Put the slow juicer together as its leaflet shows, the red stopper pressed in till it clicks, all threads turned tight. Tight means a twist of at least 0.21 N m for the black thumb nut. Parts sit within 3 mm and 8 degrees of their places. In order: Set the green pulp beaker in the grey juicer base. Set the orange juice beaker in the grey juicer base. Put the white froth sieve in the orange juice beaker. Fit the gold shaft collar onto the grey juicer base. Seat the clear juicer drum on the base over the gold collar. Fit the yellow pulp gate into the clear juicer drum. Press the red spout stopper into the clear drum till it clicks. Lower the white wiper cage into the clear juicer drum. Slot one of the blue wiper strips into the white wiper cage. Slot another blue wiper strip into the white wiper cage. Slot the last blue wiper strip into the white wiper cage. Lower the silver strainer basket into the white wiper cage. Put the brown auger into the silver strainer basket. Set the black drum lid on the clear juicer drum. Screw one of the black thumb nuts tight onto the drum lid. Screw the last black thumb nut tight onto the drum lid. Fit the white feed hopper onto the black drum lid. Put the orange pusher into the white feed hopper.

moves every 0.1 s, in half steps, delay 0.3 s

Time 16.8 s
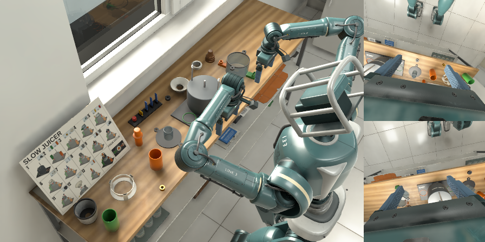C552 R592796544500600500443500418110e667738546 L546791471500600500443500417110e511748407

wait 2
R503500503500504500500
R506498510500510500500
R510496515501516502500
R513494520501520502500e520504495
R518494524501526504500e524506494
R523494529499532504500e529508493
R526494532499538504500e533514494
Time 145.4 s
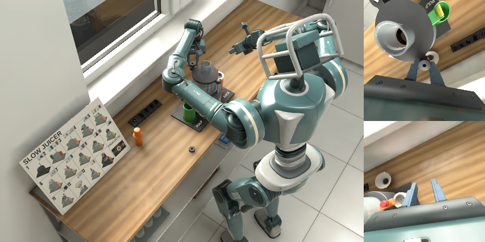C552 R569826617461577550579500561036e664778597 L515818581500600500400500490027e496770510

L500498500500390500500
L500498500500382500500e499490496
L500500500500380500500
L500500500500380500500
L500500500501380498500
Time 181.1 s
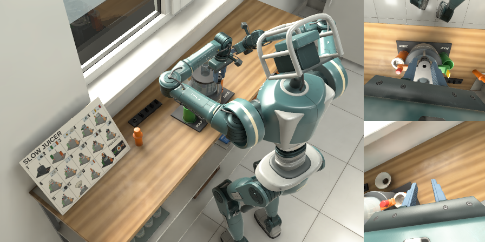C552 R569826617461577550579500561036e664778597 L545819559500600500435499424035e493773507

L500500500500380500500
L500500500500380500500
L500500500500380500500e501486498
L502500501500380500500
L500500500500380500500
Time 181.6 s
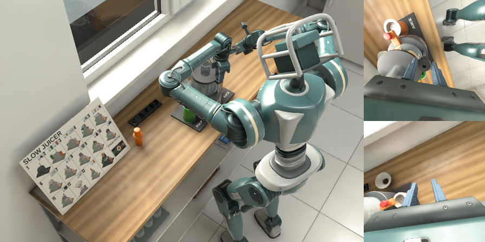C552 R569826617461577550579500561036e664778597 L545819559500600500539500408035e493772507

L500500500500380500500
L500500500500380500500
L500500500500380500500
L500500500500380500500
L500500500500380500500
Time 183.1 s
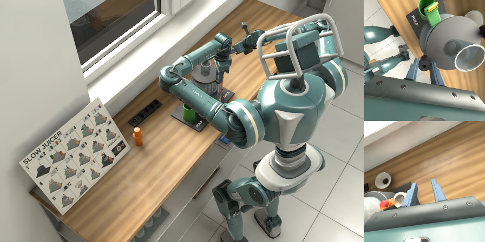C552 R569826617461577551579500561036e664778597 L546819559500600500479500598028e493765506

L499500502499622502500
L499500502500620500500
L499500502500620500500
L499500502500620500500
L499500502500620500500
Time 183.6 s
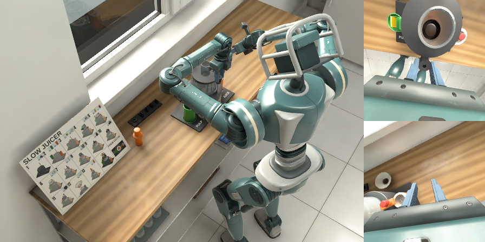C552 R569826617461577550579500561036e664778597 L546819559500600500563500578027e493768507

L499500502502620501500
L499500502502620501500e500502500
L499500502500622500500
L501500502500622500500
L501500502500620500500
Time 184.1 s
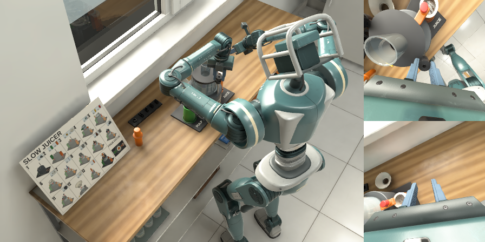C552 R569826617461577550579500561036e664778597 L545819559500600499598500479027e493771507

L502500501500620500500
L502500501502620501500
L502500501500620500500
L502500501500622500500
L502500501500622500500
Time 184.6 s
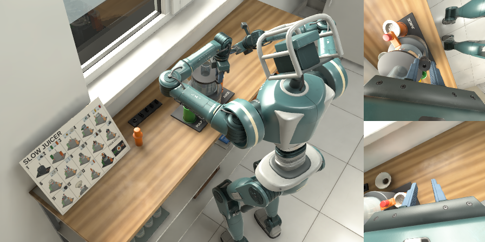C552 R569826617461577550579500561036e664778597 L545819559500600500514500401027e493773507

L502500501500620500500e500498500
L502500501500620500500
L500500500500620500500
L500500500500618500500
L500500500500602500500
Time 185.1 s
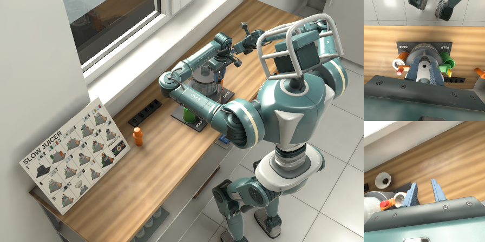C552 R569826617461577550579500561036e664778597 L545819559500600500418500443027e493774507

L500500500500580500500
L500500500500546500500
L500500500500518500500
hold
hold
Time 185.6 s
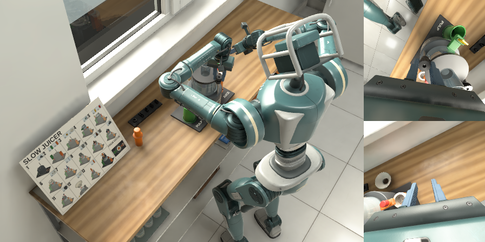C552 R569826617461577550579500561036e664778597 L545819559500600500406500535027e493775507

L500500500500468500510
L500500500500434500508
L500500500500408500500
L500500500500390500500
L500500500500382500500
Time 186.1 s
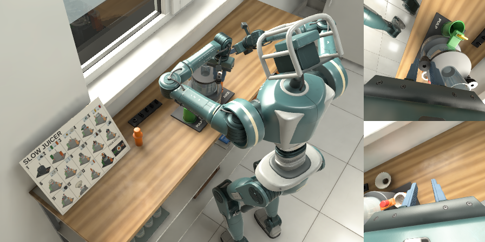C552 R569826617461577550579500561036e664778597 L545819559500600500406500535031e493775507

L500500500501380498500
L500500500501380498500e499492498
L500500500500380500500
L500500500500380500500
L500500500500380500500
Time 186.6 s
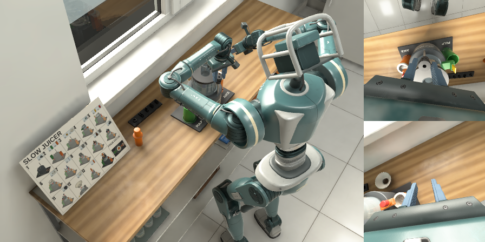C552 R569826617461577550579500561036e664778597 L545819559500600500419500441035e493775507

L500500500500378500500
L500500500500378500500
L500500500500380500500e502488501
L500498500500380500500
L500500500501380498500
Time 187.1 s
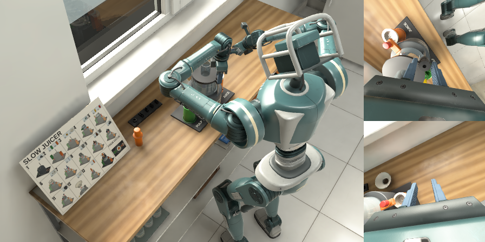C552 R569826617461577550579500561036e664778597 L545819559500600500516500401035e493773507

L500500500501380498500
L500500500500380500500
L500500500500380500500
L500500500500380500500
L500500500500380500500
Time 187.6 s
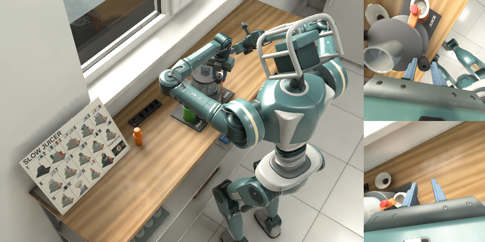C552 R569826617461577550579500561036e664778597 L545819559500600500596500471035e493771507

L500500500500380500500e501486498
L500500500500380500500
L500500500500378500500
L500500500501382498500
L500500500501398498500
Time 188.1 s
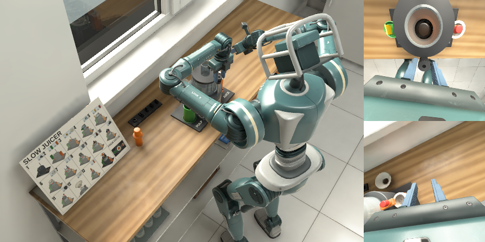C552 R569826617461577550579500561036e664778597 L546819559500600500569500572035e493768507

L498500499498424499488
L500500500498484499500
L500500500500546500500
L500500500500590500500
L500500500500610500500
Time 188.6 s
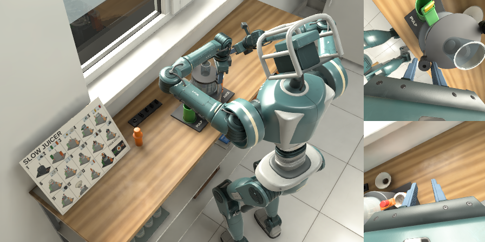C552 R569826617461577550579500561036e664778597 L545819559500600500481500598033e493766506

L500500500502618501494e500502500
L500500500502620501500
L500500500500622500500
L500500500500622500500
L500500500500620500500
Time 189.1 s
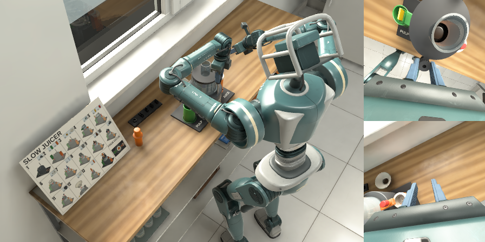C552 R569826617461577550579500561036e664778597 L545819559500600500544500590028e493768506

L500500500500620500500
L500500500500620500500
L500500500500620500500
L500500500500620500500
L500500500500622500500
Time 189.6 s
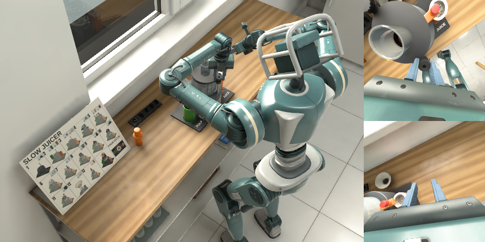C552 R569826617461577550579500561036e664778597 L545819559500600500599500490028e493770507

L500500500500622500500
L500500500500620500500e500500500
L500500500500620500500
L500500500500620500500
L500500500500620500500
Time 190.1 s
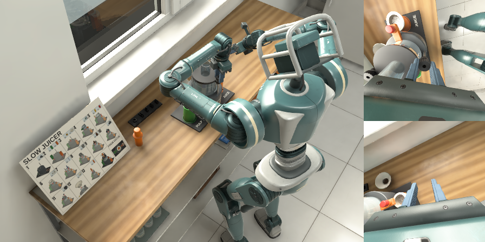C552 R569826617461577550579500561036e664778597 L545819559500600500535500406028e493773507

L500500500500622500500
L500500500500622500500
L500500500500620500500
L500500500500620500500
L499500502500618500500
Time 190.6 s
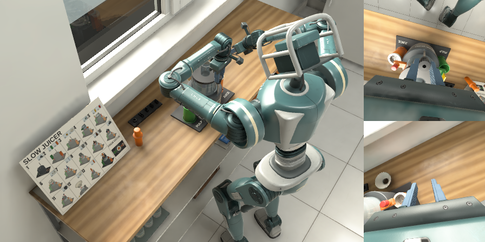C552 R569826617461577550579500561036e664778597 L545819559500600500432500427028e493774507

L499500502500602500500
L500500500500580500500
L500500500500546500500
hold
hold
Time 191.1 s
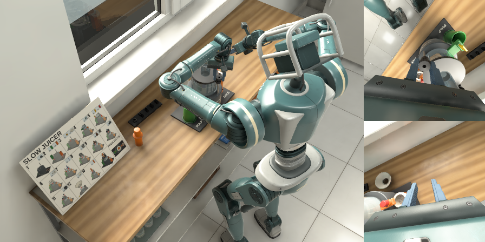C552 R569826617461577550579500561036e664778597 L545819559500600500403500523028e493776507

hold
L502500501500470500510
L502500501500436500508
L500500500500408500500e499488498
L498500499500390500500
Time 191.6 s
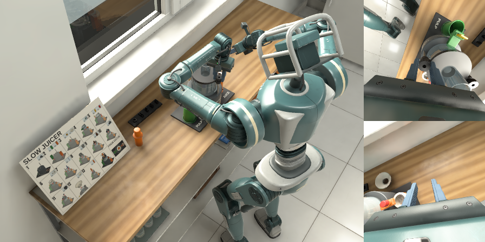C552 R569826617461577550579500561036e664778597 L545819559500600500409500542028e493776507

L500498500500382500500
L500500500501380498500
L500500500501380498500
L500500500500380500500
L500500500500380500500
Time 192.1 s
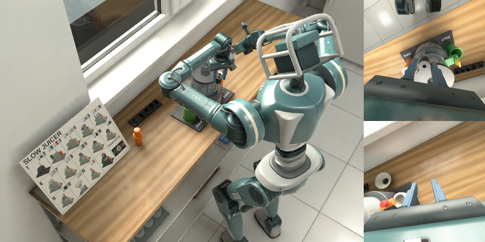C552 R569826617461577550579500561036e664778597 L545819559500600500408500461036e493774507

L500500500500378500500
L500500500500378500500
L500500500500380500500
L500500500500380500500
L500500500500380500500
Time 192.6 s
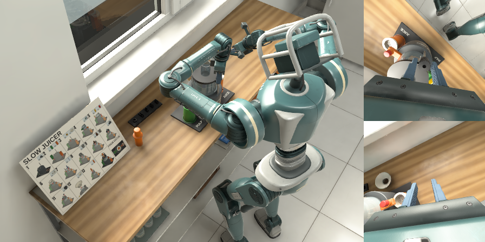C552 R569826617461577550579500561036e664778597 L545819559500600500494500400036e493773507

L500500500501380498500e497488495
L500500500501380498500
L500500500500380500500
L500500500500380500500
L500500500500380500500
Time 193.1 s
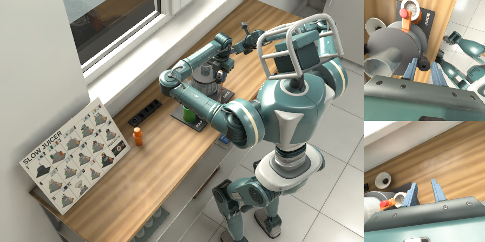C552 R569826617461577550579500561036e664778597 L546819559500600500587500450036e493771507

L498500499500380500500
L500500500500380500500
L500500500500380500500
L500500500500380500500
L500500500501382498500
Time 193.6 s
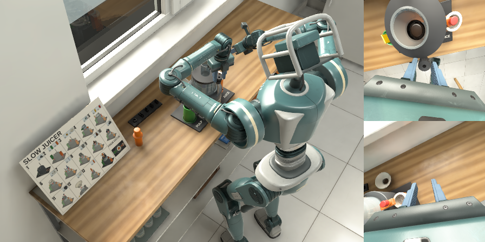C552 R569826617461577550579500561036e664778597 L545819559500600500584500555036e493769506

L500500500501398498500e499486496
L500500500498424499488
L500500500500484500500
L500500500500546500500
L500500500500588500500
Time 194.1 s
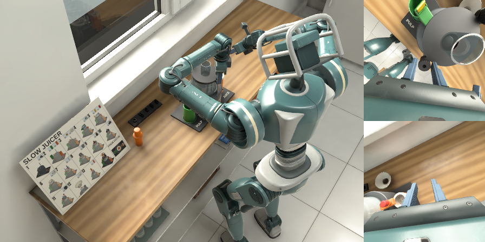C552 R569826617461577550579500561036e664778597 L545819559500600500493500600036e493767506

L500500500500610500500
L500500500500620500494
L500500500500620500500
L500500500500620500500
L500500500500620500500
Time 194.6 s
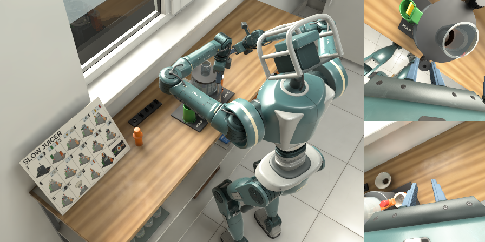C552 R569826617461577550579500561036e664778597 L545819559500600500534500594028e493768506

L500500500500620500500
L500500500502620501500
L500500500502622501500e500500500
L500500500500622500500
L500500500500620500500
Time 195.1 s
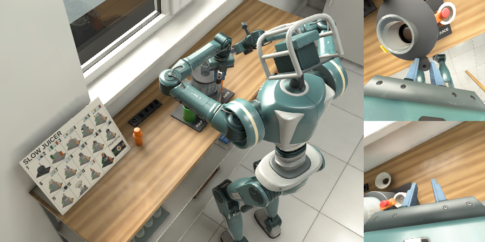C552 R569826617461577550579500561036e664778597 L545819559500600499599500512028e493771507

L500500500500620500500
L500500500502620501500
L500500500502620501500
L500500500502622501500
L500500500502622501500
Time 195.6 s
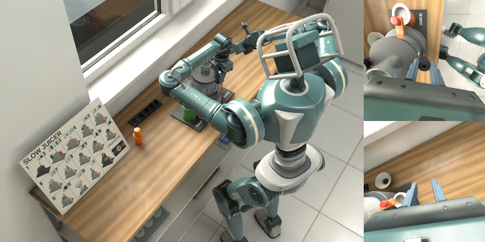C552 R569826617461577550579500561036e664778597 L545819559500600500555500416028e493772507

L500500500502620501500
L500500500502620501500
L500500500502620501500
L500500500500620500500
L500500500500620500500
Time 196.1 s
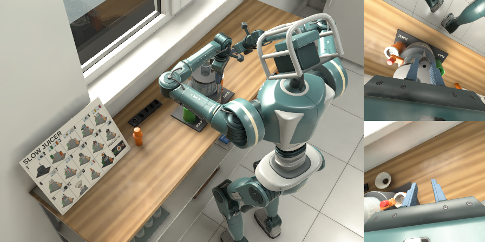C552 R569826617461577550579500561036e664778597 L545820559500600500449500414028e493774507

L500500500500618500500e500500500
L500500500500604500500
L500500500500580500500
L500500500500546500500
hold
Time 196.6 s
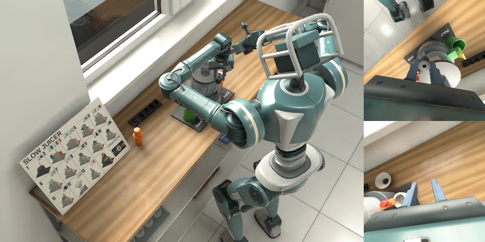C552 R569826617461577550579500561036e664778597 L545820559500600500400500506028e493775507

hold
hold
L500500500500470500510
L500500500500436500507
L500500500500408500500
